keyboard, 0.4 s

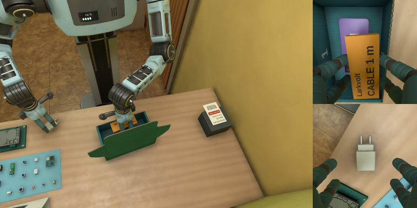R -406 837 381, 0 100 0, 76 0 -65, 82, tips 19 -49 131, 19 49 131, -19 49 131, -19 -49 131. L -56 801 369, 0 100 0, -38 0 92, 40, tips 19 26 131, 19 -30 131, -19 -27 131, -19 29 131. Base. Camera 915, 9 86 51, 99 -11 0

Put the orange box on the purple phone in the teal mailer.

R> a1 s1 x1 L> d5 f10 s12 x14
